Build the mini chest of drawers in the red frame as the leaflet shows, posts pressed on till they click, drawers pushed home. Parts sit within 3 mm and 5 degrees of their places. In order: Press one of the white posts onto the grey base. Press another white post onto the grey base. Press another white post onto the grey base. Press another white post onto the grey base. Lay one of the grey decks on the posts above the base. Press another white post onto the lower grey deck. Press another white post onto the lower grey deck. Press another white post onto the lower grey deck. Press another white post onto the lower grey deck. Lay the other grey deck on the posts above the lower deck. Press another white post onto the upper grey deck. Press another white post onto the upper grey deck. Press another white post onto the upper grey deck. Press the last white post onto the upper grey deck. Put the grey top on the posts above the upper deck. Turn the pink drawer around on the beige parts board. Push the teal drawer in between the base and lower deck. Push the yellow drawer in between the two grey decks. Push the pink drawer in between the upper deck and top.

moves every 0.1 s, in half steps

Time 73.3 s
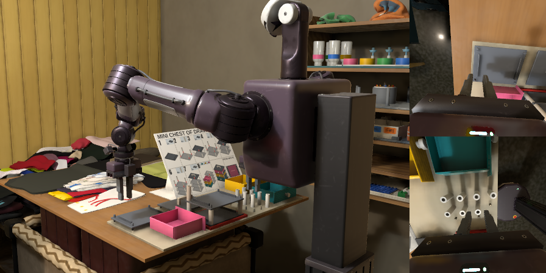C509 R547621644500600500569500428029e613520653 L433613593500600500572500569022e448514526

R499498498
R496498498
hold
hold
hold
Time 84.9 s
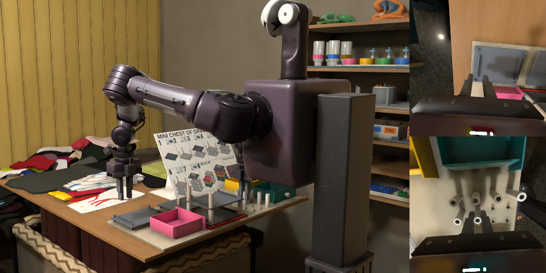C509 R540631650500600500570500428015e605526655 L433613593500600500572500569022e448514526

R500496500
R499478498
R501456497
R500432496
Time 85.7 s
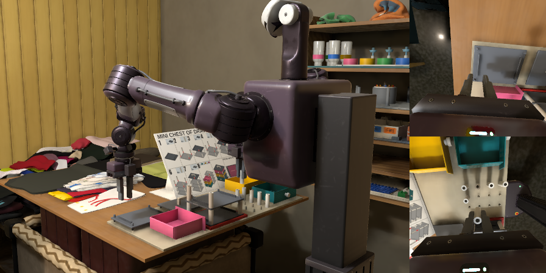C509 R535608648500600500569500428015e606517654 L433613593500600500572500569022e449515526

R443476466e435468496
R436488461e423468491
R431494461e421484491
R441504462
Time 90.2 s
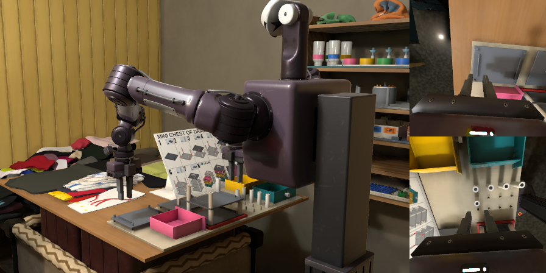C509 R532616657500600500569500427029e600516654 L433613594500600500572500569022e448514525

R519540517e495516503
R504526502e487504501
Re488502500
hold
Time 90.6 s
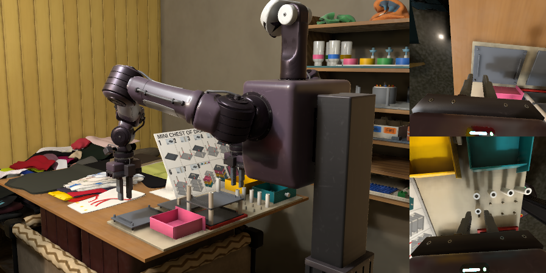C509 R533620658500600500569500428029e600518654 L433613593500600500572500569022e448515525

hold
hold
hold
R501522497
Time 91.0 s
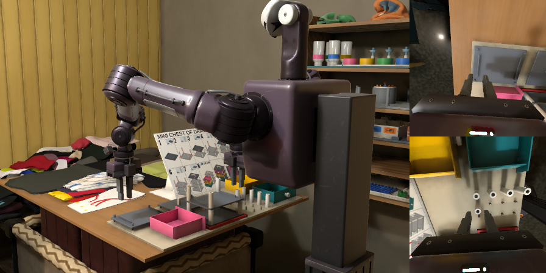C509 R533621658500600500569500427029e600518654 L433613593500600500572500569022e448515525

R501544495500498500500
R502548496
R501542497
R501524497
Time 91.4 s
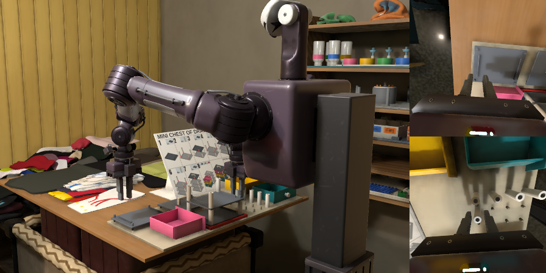C509 R533631658500600500569500428029e598523655 L433613593500600500572500569022e448515525

hold
hold
R501498497500500500471
hold
hold
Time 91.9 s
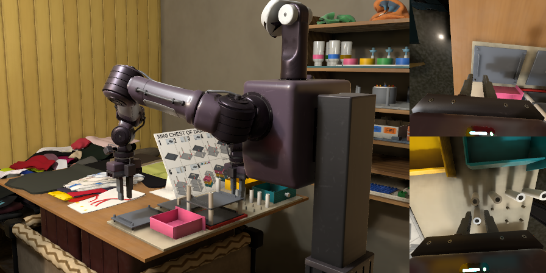C509 R533631657500600499569500428029e597524655 L433613593500600500572500569022e448515525

hold
hold
R502498499
R502494499
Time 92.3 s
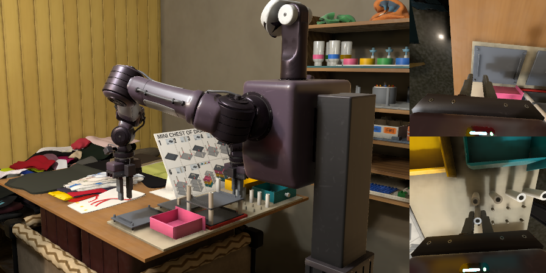C509 R533631657500600500570500428015e597524655 L433613593500600500572500569022e448515525

R502474499
R502448496
R502422487
R501408478
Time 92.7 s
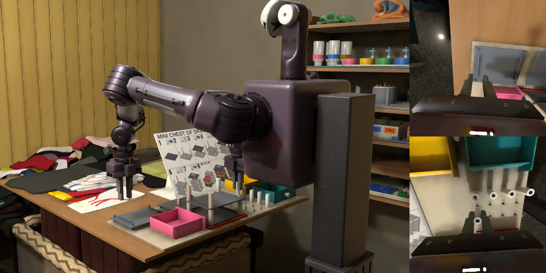C509 R533621657500600500569500428015e601519655 L433613594500600500572500569022e448515525

R501416462
R500436444
R499464427
R499484415
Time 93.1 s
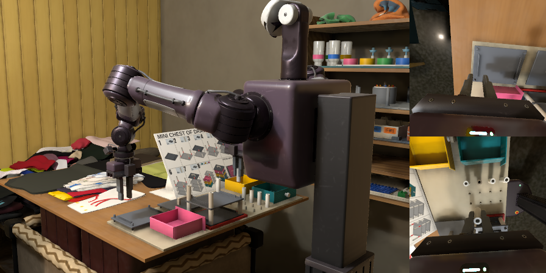C509 R533607645500600500569500428015e603514653 L433613593500600500572500569022e448515525

R499494403
R500498401500500500500e460480495
R500504412e456470491
R500508428e459484494
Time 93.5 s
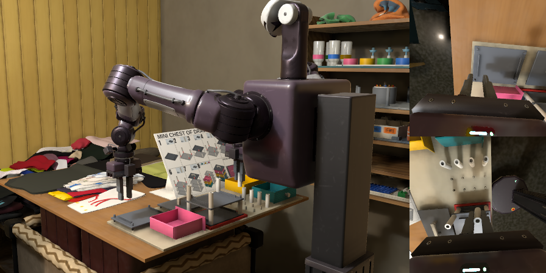C509 R532606625500600500569500428015e595510652 L433613593500600500572500569022e448514526

R502508448e467498496
R502506467
R502504483
R501502490
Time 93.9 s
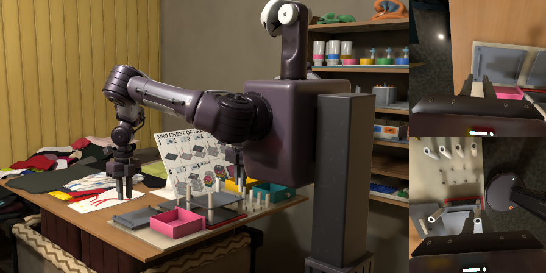C509 R532608617500600500569500428015e590510652 L433613593500600500572500569022e448515526

hold
hold
hold
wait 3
R502508499
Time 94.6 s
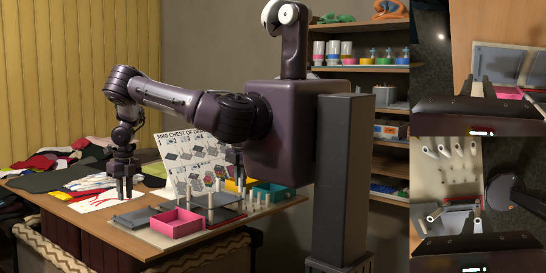C509 R532608616500600500569500428015e590510652 L433613593500600500572500569022e448515526

R503514501
R503514501
R502512499
R501512497
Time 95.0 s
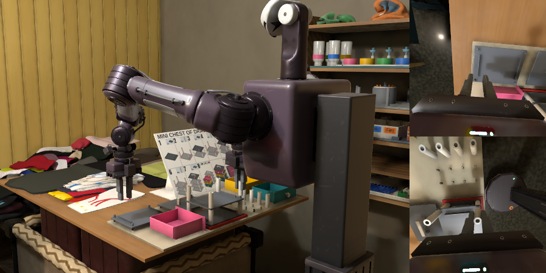C509 R532612616500600500569500428015e589512652 L433613593500600500572500569022e448515526

R501514497
R502516499
R502516499
R502518499
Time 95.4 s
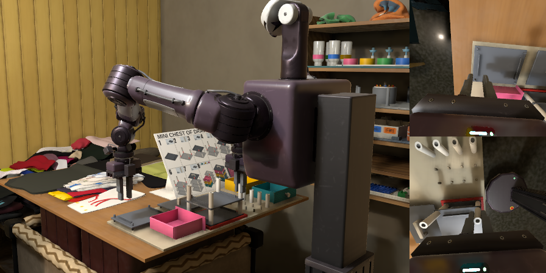C509 R532614616500600500569500428015e588513653 L433613593500600500572500569022e448514526

R502522499
hold
hold
hold
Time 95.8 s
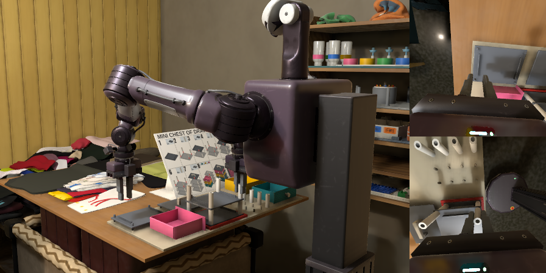C509 R532615616500600500569500428015e588514653 L433613593500600500572500569022e449515526

hold
R502510499
R502502499500500500514
R502500499
hold
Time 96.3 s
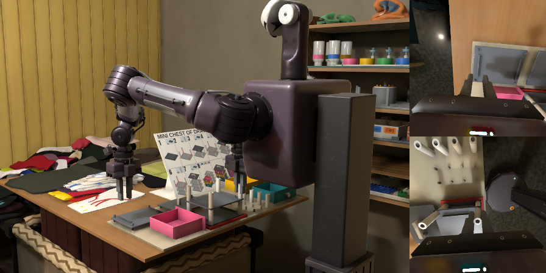C509 R532614616500600500569500428015e588514653 L433613593500600500572500569022e449515526

hold
hold
R503498498
R505498501 L501502497
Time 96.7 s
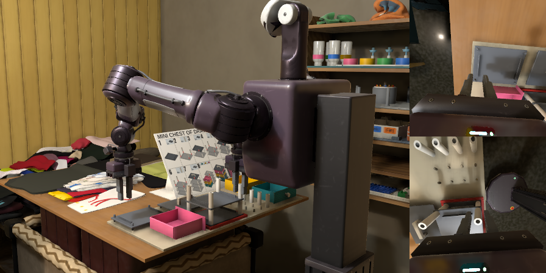C509 R532615616500600500569500428029e588514653 L433613593500600500572500569022e448515526

R517494513 L499524498
R533490529 L498546501
R553490548e576496504 L499552503e498546517
R567492560 L499546503500498500500
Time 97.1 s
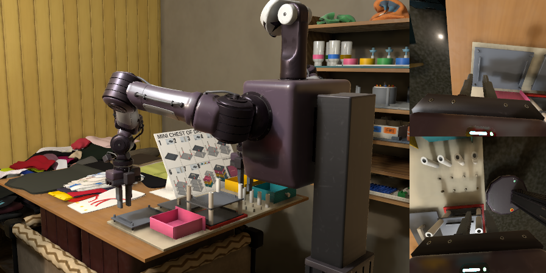C509 R539613623500600500569500428029e599513653 L432622594500600500572500569022e448520527

R575496565 L502528499
R576502567
R572512565
R565520557
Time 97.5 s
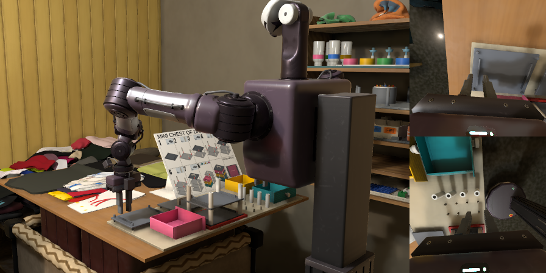C509 R555614638499600500570500428029e624519650 L432625594500600500572500570022e448523528

R542530536
R518536515
R505524504 L498502497
R499506498
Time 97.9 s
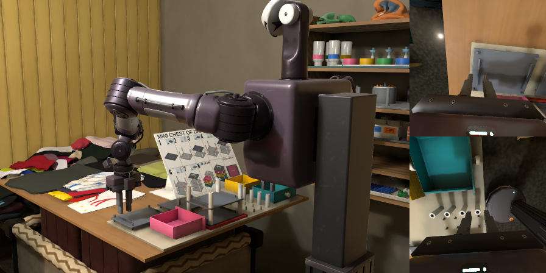C509 R561621643500600500570500428029e630524648 L432625594500600500572500570022e448523528

hold
hold
hold
hold
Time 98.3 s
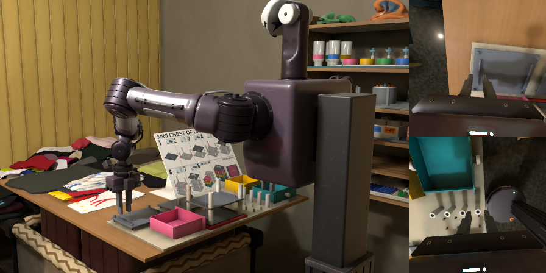C509 R561621643500600500569500428029e630524649 L432625594500600500572500570022e448523528

L503514498500502500500
L505530497
L503534498
L502530499
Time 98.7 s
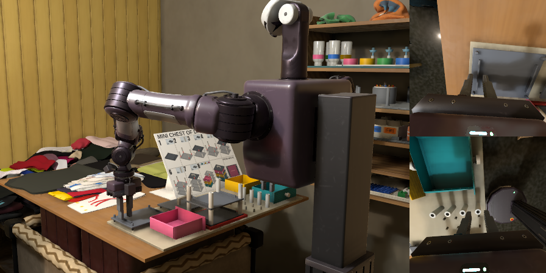C509 R561621643500600500569500428029e629524649 L433631594500600499572500569022e448526530

L501518497
hold
hold
L501500497503502501478
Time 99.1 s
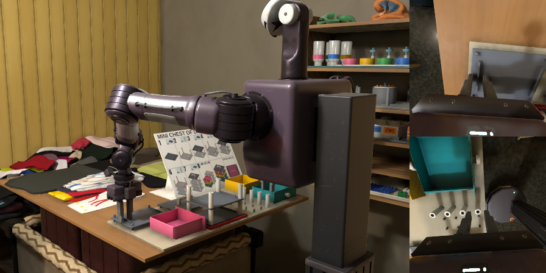C509 R561621643500600500569500428029e629524649 L433633594500600499572500569022e448527530

hold
L501498497500500500500
hold
hold
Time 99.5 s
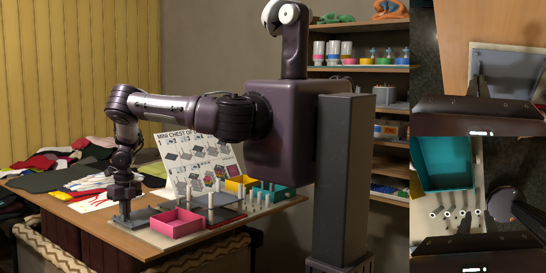C509 R561621643500600500569500428029e629524649 L433633594500600500573500569003e448527530

hold
L501496497
L501480497
L501456497
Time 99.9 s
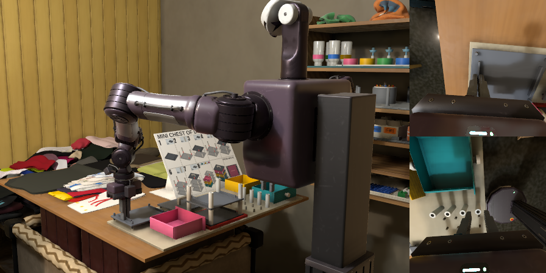C509 R561621643500600500569500428029e629524649 L433630594500600500573500569003e448526529

L502428496
L502408496
L501400497
L503400498
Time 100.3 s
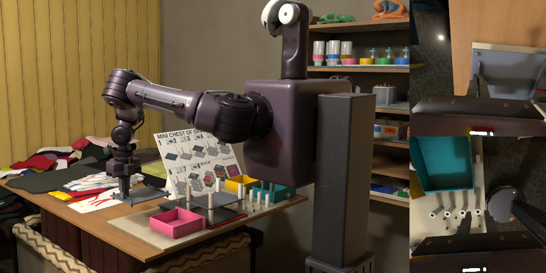C509 R561621643500600500569500428029e630524649 L433610594500600500573500569003e448517525

L516412500
L531428501e512462500
L549460501
L569488504
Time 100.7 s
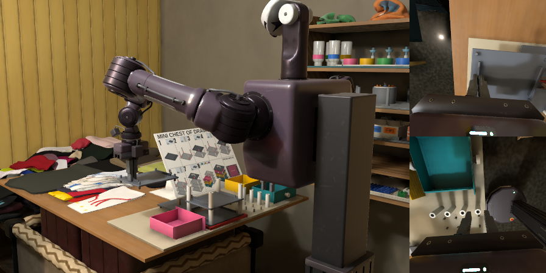C509 R561621643500600500569500428029e629524649 L439598595500600500573500569003e449509523

L583500503e510484513
L590502503e512482516
L596500507e509492520
L601500506e508502526
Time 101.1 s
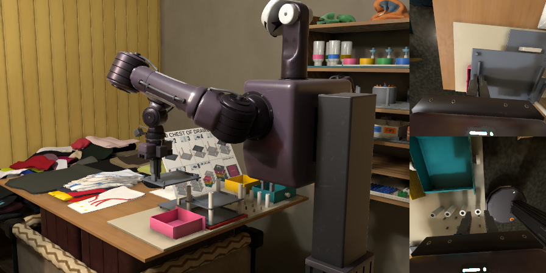C509 R561621643500600500569500428029e629524649 L462598596499600500573500569003e451506525

L602502505e511502531
L600502505e514500536
L598500506e523488540
L596500507e530480543
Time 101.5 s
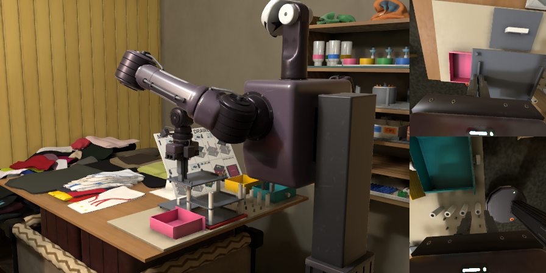C509 R561621643500600500569500428029e629524649 L484599598499600500573501569003e455505533

L583500503e528486540
L568500502
L547500501
L530500499
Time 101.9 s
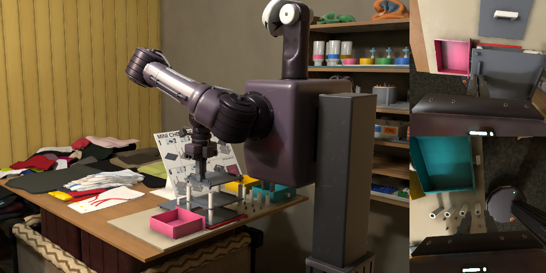C509 R561621643500600500569500428029e629524649 L498599599499600500573500569003e460503540

L517498497
L510498497
L505498497
hold
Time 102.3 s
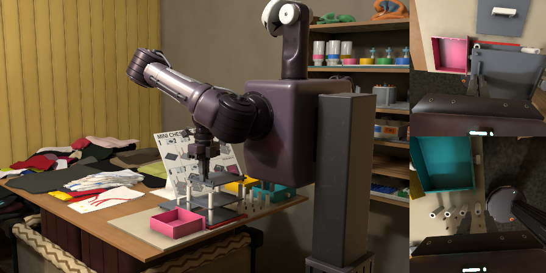C509 R561621643500600500569500428029e629524649 L500599599500600500573500569003e461503541

L501498497500498500500
hold
hold
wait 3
L495502503502500499500
